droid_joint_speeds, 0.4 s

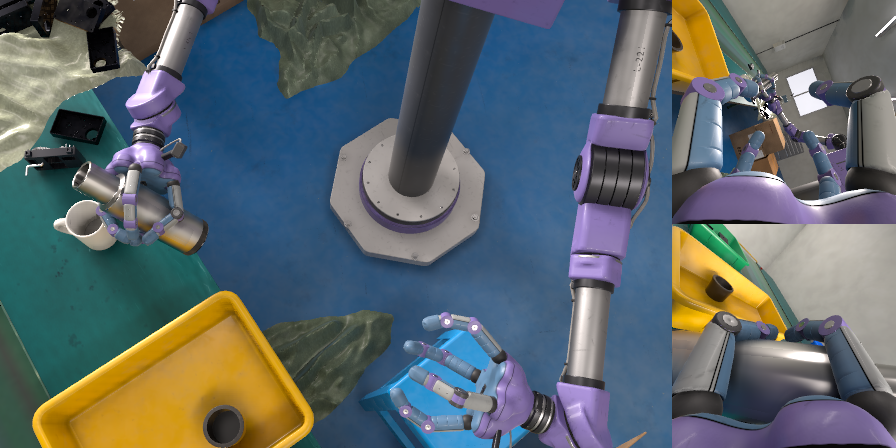R joints -11 38 95 161 -20 -28, 663 -408 203, 95 31 2, 31 -95 7, 19, tips 0 -25 172, 17 -2 169, -5 14 170, -16 2 170. L joints 49 11 33 148 -128 155, 714 129 303, -4 -99 12, 43 9 90, 100, tips 0 59 179, 60 0 179, 0 -60 179, -59 0 179. Camera 879 55 1289, -32 -11 -94, -34 94 0

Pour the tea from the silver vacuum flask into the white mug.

[0.03, -0.15, -0.16, -0.28, 0.02, 0.77, 0.98, -0.002, 0.001, -0.003, 0.001, 0.003, 0.001, 0.003, 0.001, 0.001, 0.000, -0.003, 0.000, 0.00, 0.00, 0.00, 0.00, 0.00, 0.00, 0.49, 0.000, 0.000, 0.000, 0.000, 0.000, 0.000, 0.000, 0.000, 0.000, 0.000, 0.000, 0.000]
